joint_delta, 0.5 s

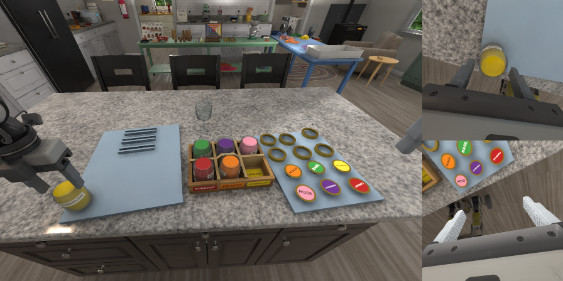R joints 119 72 -92 112 -71 110 -137, 357 -330 248, 0 0 -100, 0 -100 0, 110. L joints 111 101 -107 130 -91 95 48, 277 394 97, 0 0 -100, 31 -95 0, 66. Torso joints 355. Base. Head 9 42. Camera 123 13 426, 74 12 -67, 16 -99 0

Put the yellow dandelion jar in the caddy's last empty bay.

L490500491501489484501477 B500500500 E501500
